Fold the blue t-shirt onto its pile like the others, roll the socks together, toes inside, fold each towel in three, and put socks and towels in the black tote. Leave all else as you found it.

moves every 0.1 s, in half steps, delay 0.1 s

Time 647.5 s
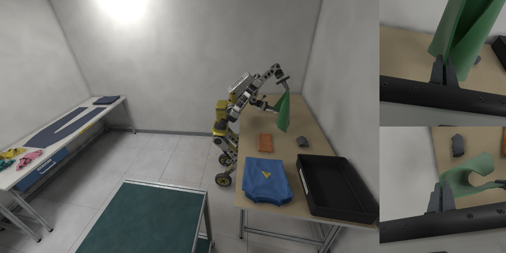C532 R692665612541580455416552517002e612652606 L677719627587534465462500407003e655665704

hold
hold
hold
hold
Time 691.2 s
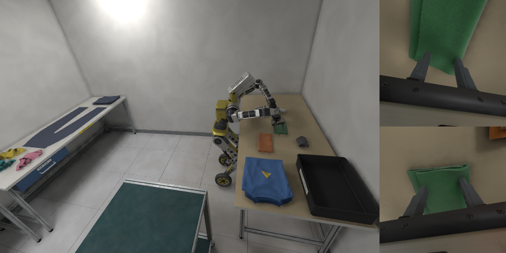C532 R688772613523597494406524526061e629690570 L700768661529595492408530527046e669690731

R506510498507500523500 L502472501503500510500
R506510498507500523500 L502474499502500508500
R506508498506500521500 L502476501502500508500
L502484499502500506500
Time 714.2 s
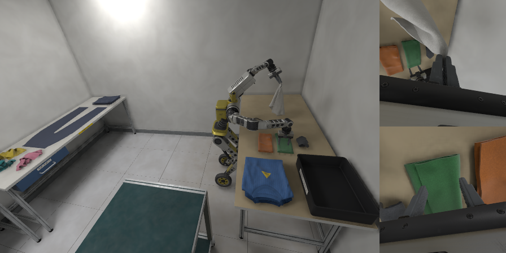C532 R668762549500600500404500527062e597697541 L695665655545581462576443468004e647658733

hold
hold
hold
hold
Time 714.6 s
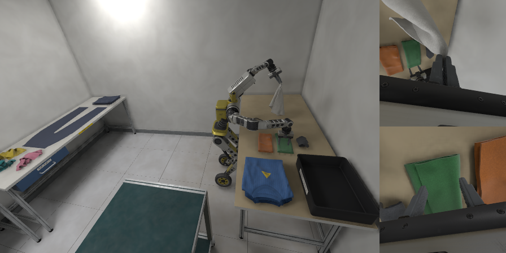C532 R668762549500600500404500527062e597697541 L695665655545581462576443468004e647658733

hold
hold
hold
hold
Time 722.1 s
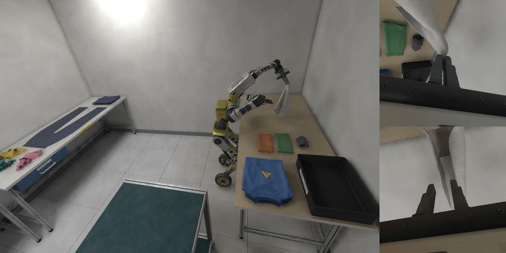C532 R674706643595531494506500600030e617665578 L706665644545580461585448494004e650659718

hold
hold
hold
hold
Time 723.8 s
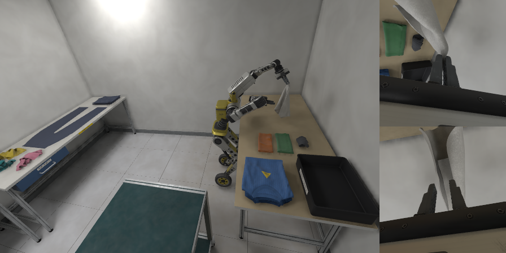C532 R681710644596529498502500600026e620668578 L706665644545580461585448494004e650659718

R533520507501494496500
R535520506501492496500e515518500
R533520507501492496500e512516498
R528516504501492496500e510516497
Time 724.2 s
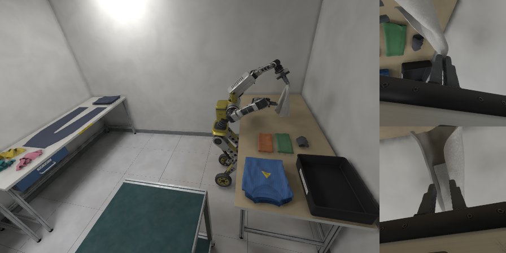C532 R688714645596526503497500600026e624672577 L706665644545580461585448494004e650659718

R523512501499492496500
R521508500499494496500
R521508502501494498500
R521506502501492498500
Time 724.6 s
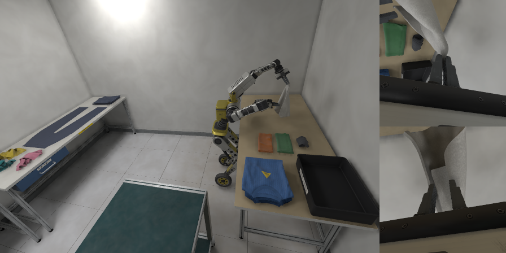C532 R693716646597524507492500600026e625675577 L706665644545580461585448494004e650659718

R521508500501492496500
R519508500501494496500
R519508500499494498500
R515506500499490498500
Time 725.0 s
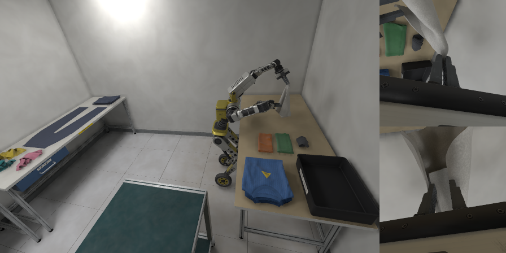C532 R698718646597521513487500599026e627679575 L706665644545580461585448494004e650659718

R508502498501488498500
R503502495502486499500
R503502495500486500500
R503502495500486500500
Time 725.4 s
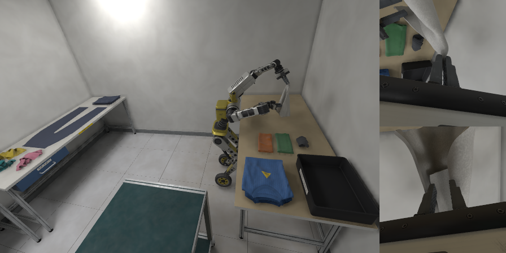C532 R700719645596520521478500598026e625681570 L706665644545580461585448494004e650659718

R501502498499486498500e491524471
R500502500500486500500e498566459
R503502495500488500500e499598450
R505502488501488498500e492578459
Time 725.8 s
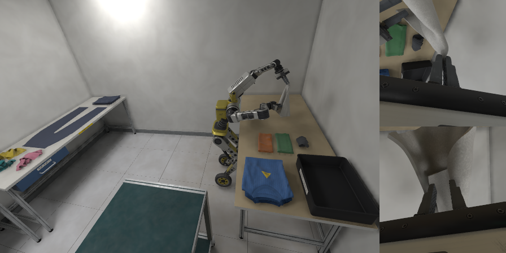C532 R700719645593520531468500595026e624689563 L706665644545580461585448494004e650659718

R503500491501488498500e487540472
R503500495499486498500e485522479
R500502494500486500500
R500500492502486499500e480518477
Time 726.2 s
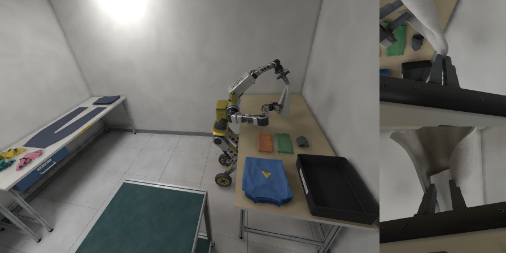C532 R701719643590519540459501591026e622700557 L706665644545580461585448494004e650659718

R500498492501486498500e484520482
R500502492499486498500e485518484
R498502492500486500500e482512482
R498500494502486499500e486510488
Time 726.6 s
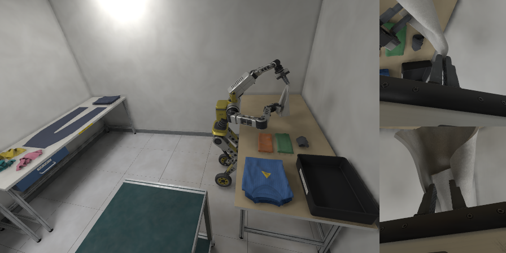C532 R700719641585518549450501587026e618704552 L706665644545580461585448494004e650659718

R500500494502488499500
R499500496500492500500
hold
hold
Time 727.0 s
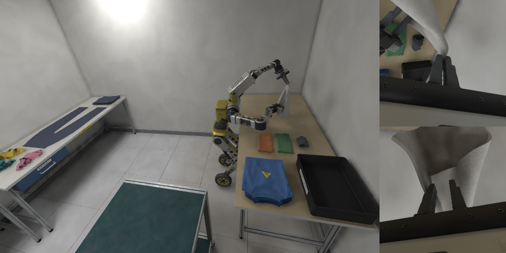C532 R700719640582518555444500583026e615705550 L706665644545580461585448494004e650659718

R500500500
hold
hold
hold
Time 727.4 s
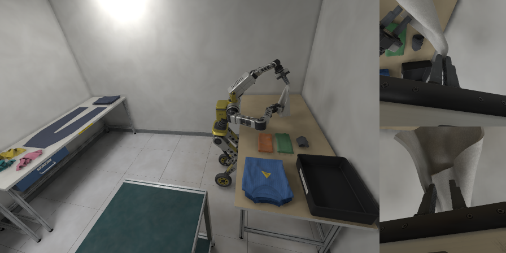C532 R700719640582518555444500583026e615704550 L706665644545580461585448494004e650659718

hold
hold
hold
hold
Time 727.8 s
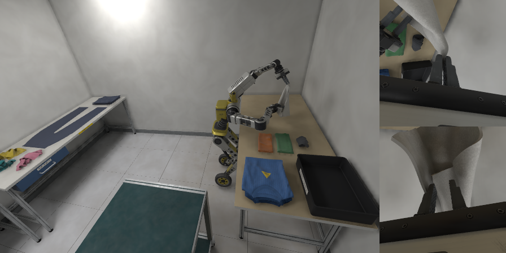C532 R700719640582518555444500583026e615704550 L706665644545580461585448494004e650659718

hold
hold
hold
hold
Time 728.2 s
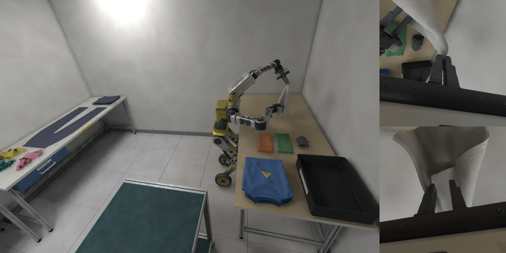C532 R700719640582518555444500583026e615704550 L706665644545580461585448494004e650659718

R504500501500498500508e502512499
R509498501500496500500
R511500501500494500500
R511498501
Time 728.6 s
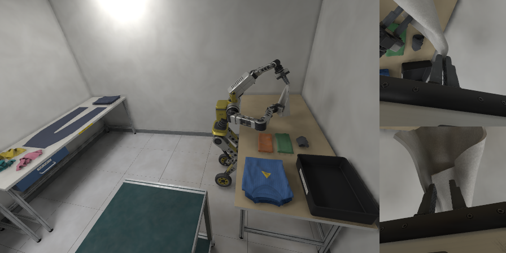C532 R701719640580518557442500582026e615706550 L706665644545580461585448494004e650659718

R510498499e502508499
R509498495e502514499
R508500493e502512501
R508500493e499508498
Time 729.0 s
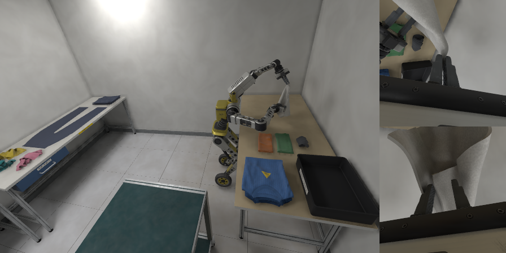C532 R703719640580518558441500581034e616707551 L706665644545580461585448494004e650659718

R509500495e499504498
R509498495e499504498
R505500496
hold
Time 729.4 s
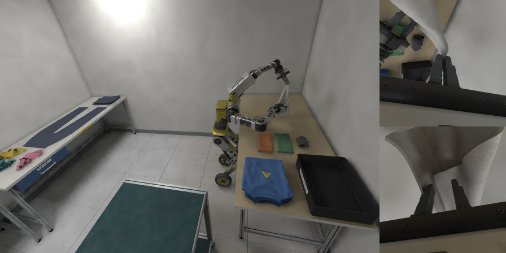C532 R705719639580518558441500581034e616708551 L706665644545580461585448494004e650659718

hold
hold
hold
hold
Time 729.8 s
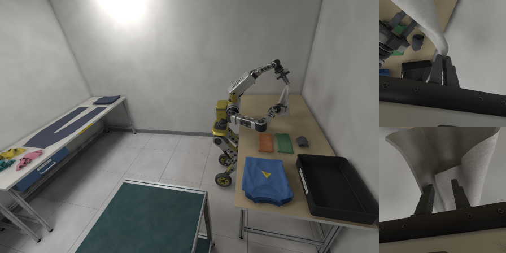C532 R705719639580518558441500581034e616708551 L706665644545580461585448494004e650659718

hold
hold
hold
hold
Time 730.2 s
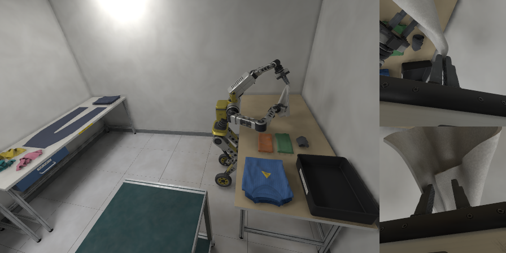C532 R705719639580518558441500581034e616708550 L706665644545580461585448494004e650659718

hold
hold
hold
hold
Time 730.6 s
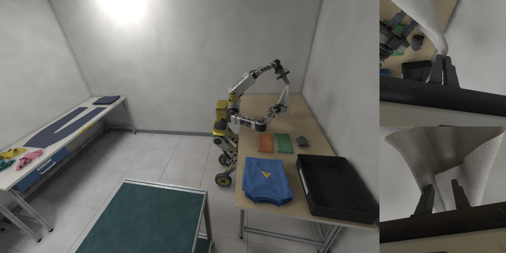C532 R705719639580518558441500581034e616708550 L706665644545580461585448494004e650659718

hold
hold
hold
hold
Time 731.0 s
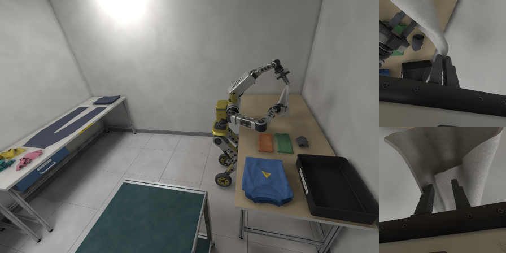C532 R705719639580518558441500581034e616708550 L706665644545580461585448494004e650659718

hold
hold
hold
hold
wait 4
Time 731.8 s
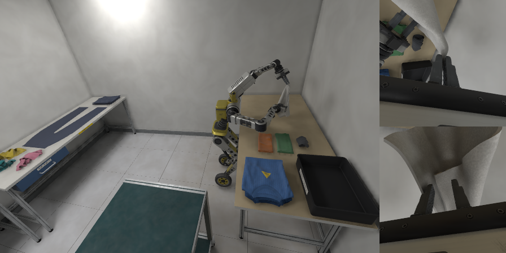C532 R705719639580518558441500581034e616708551 L706665644545580461585448494004e650659718

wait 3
R504500501500498500500
R509500501
R509500501500496500500e506506505
R509500503
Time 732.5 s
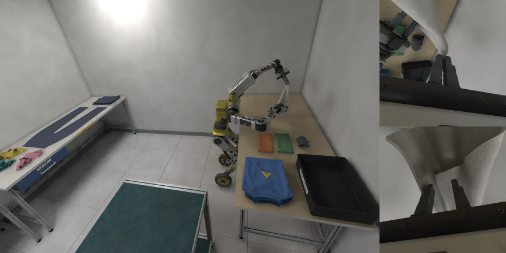C532 R706719639579518558441500581034e617708551 L706665644545580461585448494004e650659718

R509502503501498498500
R511500507501496498500
R511502507502496499500e508508506
R511500507501498498500e508512506
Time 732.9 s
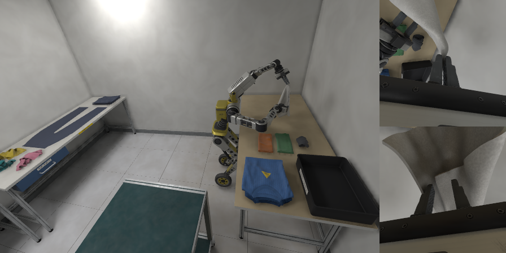C532 R708719640578517561439500579034e618709552 L706665644545580461585448494004e650659718

R511500507501496498500e508512506 Le499496502
R511500507501496498500e508506506
R510500505
R510502505502498499500
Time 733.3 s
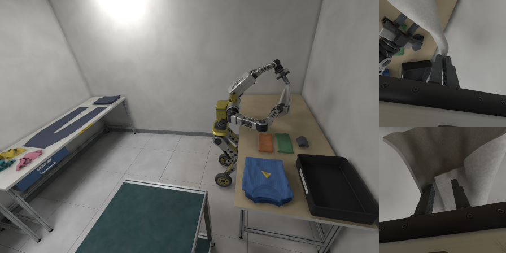C532 R711719641576515563437501577034e620711553 L706665644546580461585448494004e650658719

hold
R502500501
hold
hold
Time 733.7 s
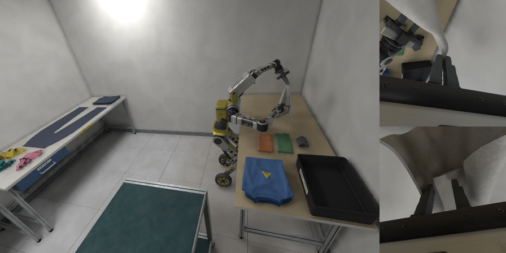C532 R712719642576514564436500577034e621711554 L706665644545580461585448494004e650658719

hold
hold
hold
hold
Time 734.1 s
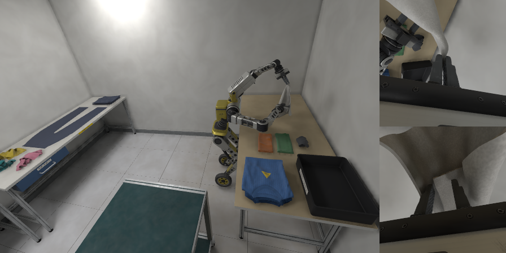C532 R712719642576514564436500577034e621711554 L706665644545580461585448494004e650658719

R498500501500492500510
R497500497500486500500
R498500494501484498500
R496500495501484498500
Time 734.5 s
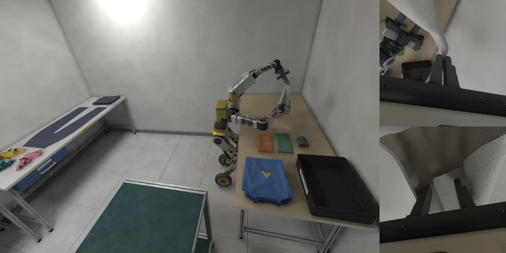C532 R712719642573514567432500573044e620707554 L706665644545580461585448494004e650658719

R497500497502482499500
R498498494500484500500
R498500492500484500500
R496500495500484500500
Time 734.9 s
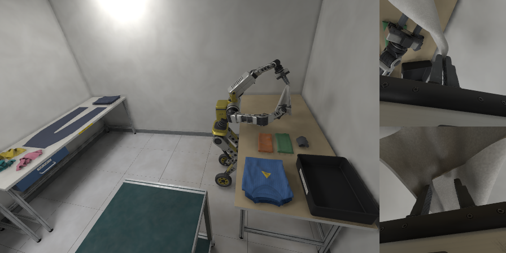C532 R711719641564513576423500564044e620697556 L706665644545580461585448494004e650658719

R498500494502484499500
R498498494502484499500
R498500494500482500500
R500500494499482498500
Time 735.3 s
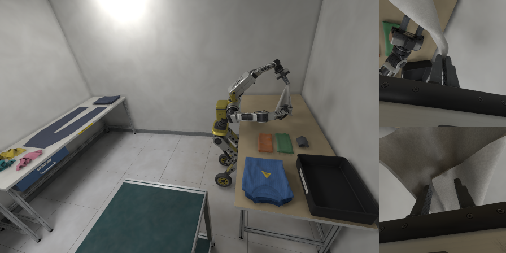C532 R711719639554512583416500555044e621693558 L706665644545580461585448494004e650658719

R500500494500484500500
R498500494500484500500
R498498494502484499500
R500502494502484499500
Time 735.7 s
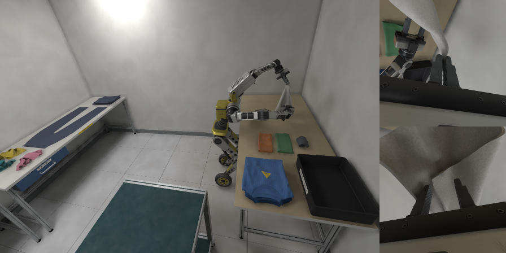C532 R710719638543512590410500543044e623691562 L706665644545580461585448494004e650658719

R500500494502484499500
R498500494500484500500
R499500496500490500500
hold
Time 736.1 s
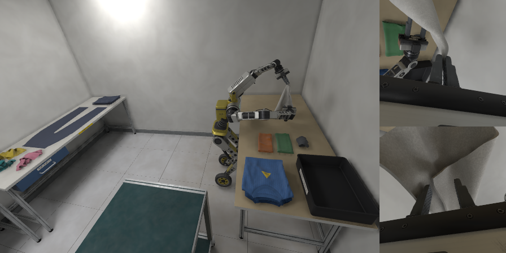C532 R710719636532511594405500532044e627692565 L706665644545580461585448494004e650658719

hold
hold
hold
hold
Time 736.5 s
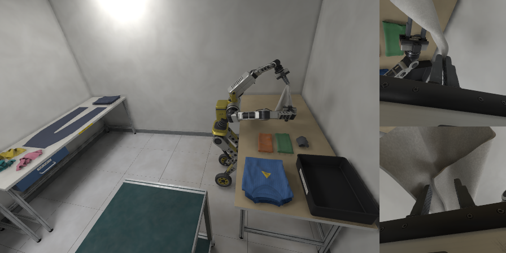C532 R710719636530511595405500531044e627693565 L706665644545580461585448494004e650658719

hold
hold
hold
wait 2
R502498508
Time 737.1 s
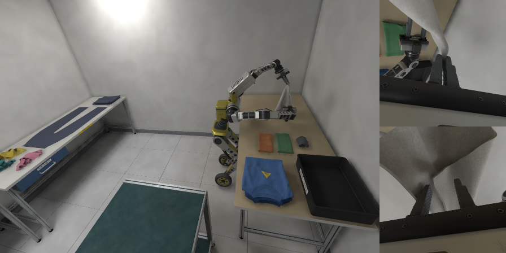C532 R710719636531510595405500531044e627693565 L706665644545580461585448494004e650658719

R505498515
R506498519
R505500517
R503500518
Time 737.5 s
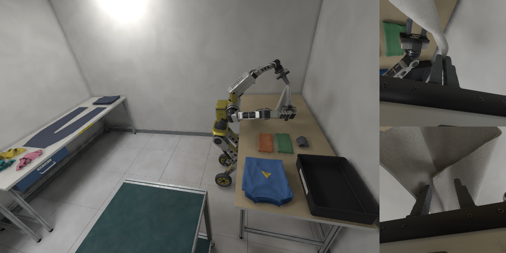C532 R711719639531510595405500531044e628693567 L706665644545580461585448494004e650658719

R505498515
R503498510
hold
hold
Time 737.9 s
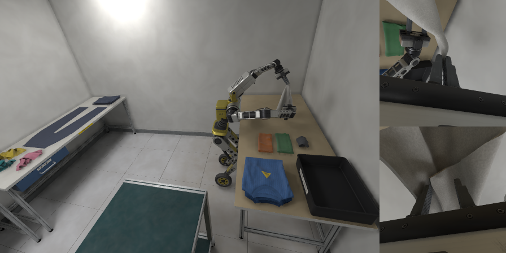C532 R712718642531511595405500531044e629692568 L706665644545580461585448494004e650658719

hold
hold
hold
hold
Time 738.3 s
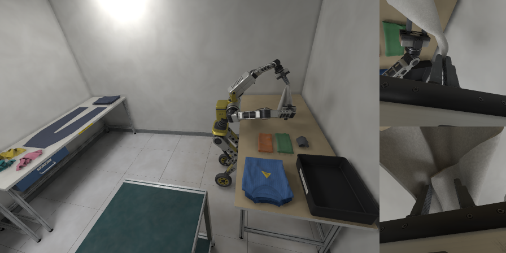C532 R712718642531510595405500531044e629692568 L706665644545580461585448494004e650658719

hold
hold
hold
hold
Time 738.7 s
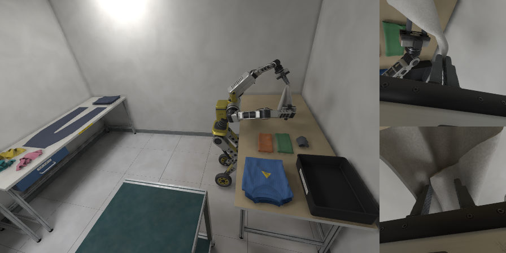C532 R712718642531510595405500531044e629692568 L706665644545580461585448494004e650658719

hold
hold
hold
hold
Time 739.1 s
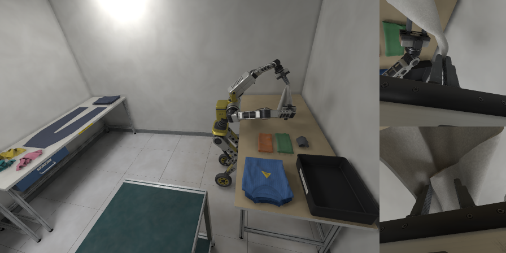C532 R712718642531510595405500531044e629692568 L706665644545580461585448494004e650658719

hold
hold
hold
hold
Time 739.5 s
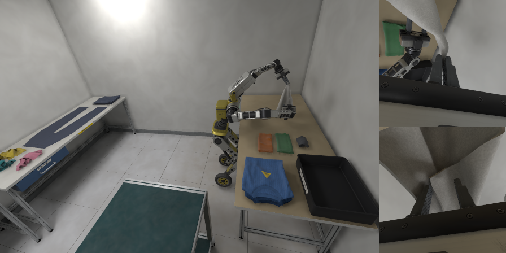C532 R712718642531510595405500531044e629692568 L706665644545580461585448494004e650658719

hold
hold
hold
hold
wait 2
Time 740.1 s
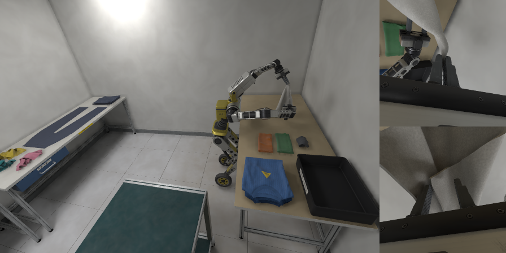C532 R712718642531510595405500531044e629692568 L706665644545580461585448494004e650658719

hold
hold
hold
hold
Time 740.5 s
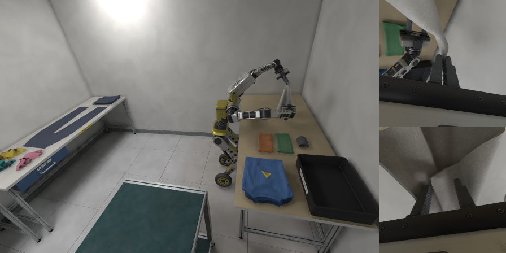C532 R712718642531510595405500531044e629692568 L706665644545580461585448494004e650658719

hold
hold
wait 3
R505496503500500500480
R509492503
